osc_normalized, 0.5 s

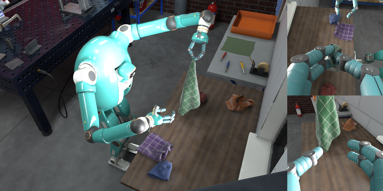R 503 -205 1064, 32 88 -34, 95 -31 9, 43, tips 0 -30 146, 12 29 147, -12 29 147. L 548 76 1247, -1 -67 -74, -100 1 0, 0, tips 0 3 142, 12 -6 145, -12 -3 143. Base. Camera 805 -1054 2078, -33 63 -70, 90 42 -4

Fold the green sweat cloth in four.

[0.000, 0.000, 0.000, 0.000, 0.000, 0.000, 0.32, 0.000, 0.000, 0.000, 0.000, 0.000, 0.000, 0.000, 0.000, 0.000, 0.000, 0.000, 0.000, 0.000, 0.000, 0.000, 1.00, 0.000, 0.000, 0.000, 0.000, 0.000, 0.000, 0.000, 0.000, 0.000, 0.000, 0.000, 0.000]
